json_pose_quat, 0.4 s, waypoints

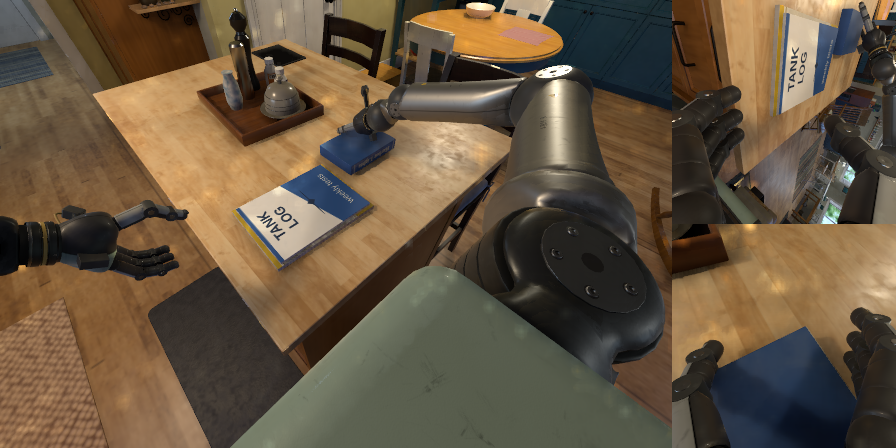R 670 -674 42, 69 -42 -59, -44 -89 13, 120, tips 0 -70 145, 23 68 147, 0 68 147, -23 68 147. L 530 -30 141, -1 -79 -62, -1 -62 79, 79, tips 0 49 145, 23 -48 147, 0 -47 146, -23 -48 147. Camera 111 -53 541, 46 -43 -78, -68 -74 0
{"right": {"position": [0.670, -0.674, 0.042], "rotation": [0.157, 0.873, -0.174, 0.427], "gripper": 0.120, "thumb": [0.000, -0.070, 0.145], "index": [0.023, 0.068, 0.147], "middle": [0.000, 0.068, 0.147], "ring": [-0.023, 0.068, 0.147]}, "left": {"position": [0.530, -0.030, 0.141], "rotation": [0.438, 0.899, -0.008, -0.002], "gripper": 0.079, "thumb": [0.000, 0.049, 0.145], "index": [0.023, -0.048, 0.147], "middle": [0.000, -0.047, 0.146], "ring": [-0.023, -0.048, 0.147]}}

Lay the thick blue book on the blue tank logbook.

{"right": {"position": [0.671, -0.681, 0.047], "rotation": [0.159, 0.875, -0.169, 0.425]}, "left": {"position": [0.531, -0.030, 0.141], "gripper": 0.080, "thumb": [0.000, 0.050, 0.145], "middle": [0.000, -0.048, 0.146]}}
